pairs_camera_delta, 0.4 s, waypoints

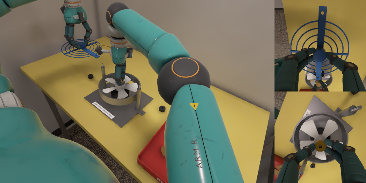R -70 -51 602, -6 73 68, 2 -68 74, 21, tips 0 -20 145, 12 18 146, -12 17 146. L -244 -210 653, -6 73 68, 64 -50 59, 26, tips 0 22 145, 12 -20 146, -12 -21 146. Base. Camera 488, 7 -73 -68

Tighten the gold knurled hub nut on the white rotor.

R: position x=+0 y=-1 z=+1 rotation rx=-3.2 ry=+37.9 rz=+35.0 grip=-15 thumb thumb_x=+0 thumb_y=+21 thumb_z=-9 index index_x=+0 index_y=-15 index_z=-6 middle middle_x=+0 middle_y=-14 middle_z=-6 | L: position x=+0 y=-1 z=+0 grip=-15 thumb thumb_x=+0 thumb_y=-17 thumb_z=-6 index index_x=+0 index_y=+14 index_z=-5 middle middle_x=+0 middle_y=+16 middle_z=-5
